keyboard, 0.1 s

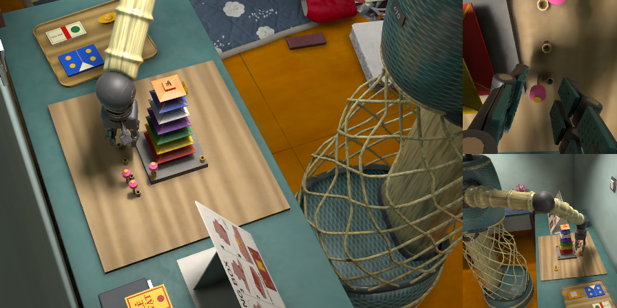R -176 1387 961, -1 99 17, -100 -1 0, 38. Camera 1478, 6 83 55, 100 -7 0

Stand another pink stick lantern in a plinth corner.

> f7
